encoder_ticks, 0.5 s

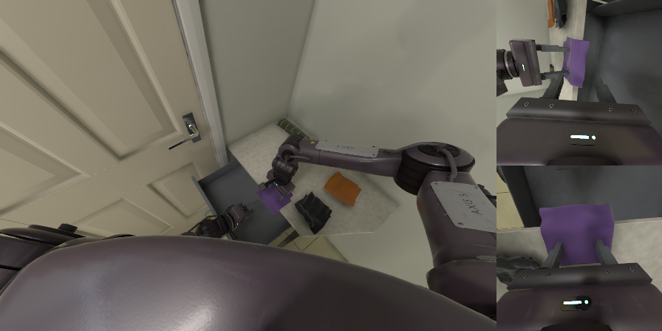R joints 74 22 -106 88 -68 -14 20, 434 -68 815, 0 0 -100, 71 71 0, 62. L joints -4 48 -67 111 20 -7 -67, 344 21 825, 64 -64 -42, -30 30 -91, 60. Torso joints 790. Base. Head 9 57. Camera 123 11 1488, 53 8 -84, 15 -99 0
2891,2295,845,3047,1278,1887,2281,62,2004,2597,1284,3314,2278,1968,1285,60,790,0,0,2048,2147,2699

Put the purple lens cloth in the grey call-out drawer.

2890,2295,844,3045,1280,1887,2279,62,2039,2487,1281,3164,2275,2062,1287,70,790,0,0,2048,2148,2698
